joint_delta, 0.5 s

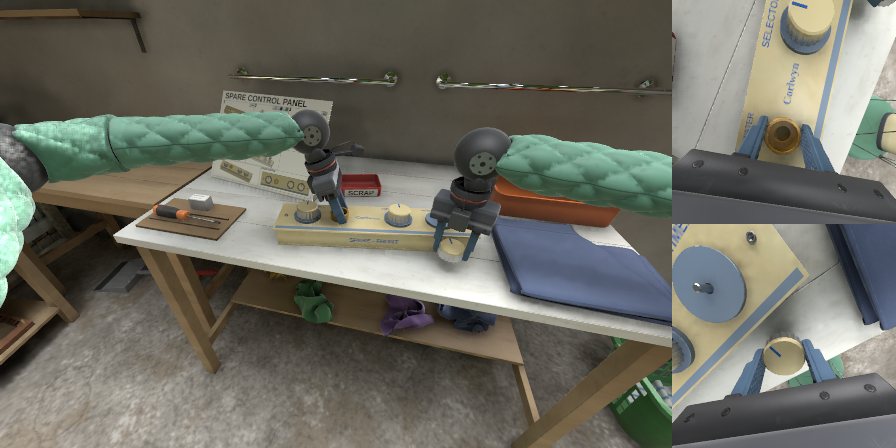R joints 94 56 -88 127 95 -93 -78, 602 -207 57, 0 0 -100, -49 -87 0, 50. L joints 98 41 -94 112 103 -70 -20, 707 33 69, 0 -35 -94, -100 0 0, 45. Torso joints 443. Base. Camera 146 5 438, 81 6 -58, 8 -100 0

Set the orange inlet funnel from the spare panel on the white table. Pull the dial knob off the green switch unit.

R471501481503462525501490 L495500496501494504501490 B500500500
